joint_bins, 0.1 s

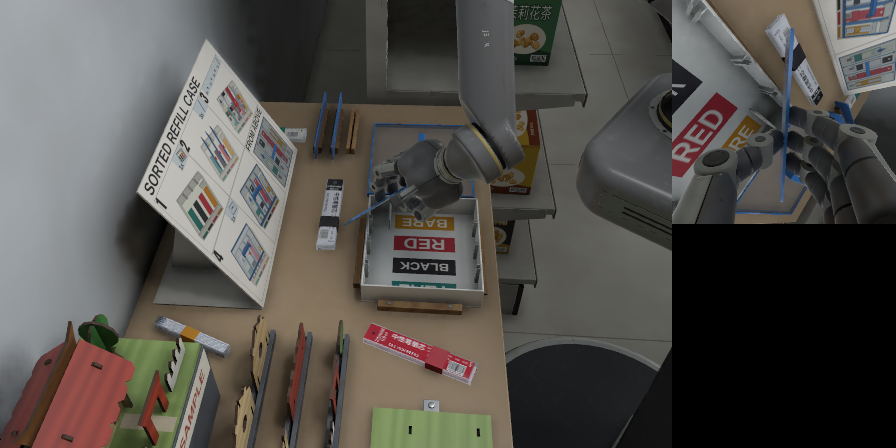R joints -3 52 36 143 72 -79 5, 452 164 89, 63 -11 -76, 75 -13 64, 0, tips 0 -11 175, 30 10 178, 0 10 178, -30 10 178. Torso joints 852. Base. Camera -67 861 894, 49 -50 -71, -75 -66 -4

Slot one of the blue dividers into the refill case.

139 118 135 126 133 151 104 0 128 128 128 128 128 128 128 128 128 128 128 128 128 128 128 128
